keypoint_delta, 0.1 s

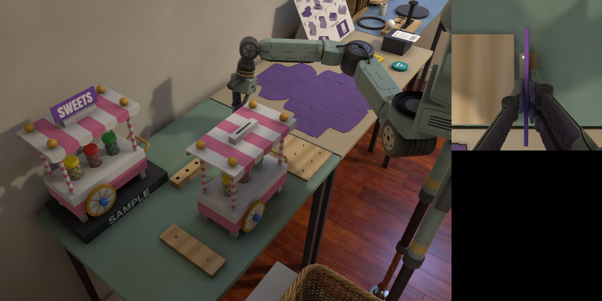R 21 862 1189, -16 97 -20, -77 0 64, 4. Base. Camera 936, -2 66 75, 100 3 0

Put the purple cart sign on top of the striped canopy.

R499476475497500503504500497 B500500500
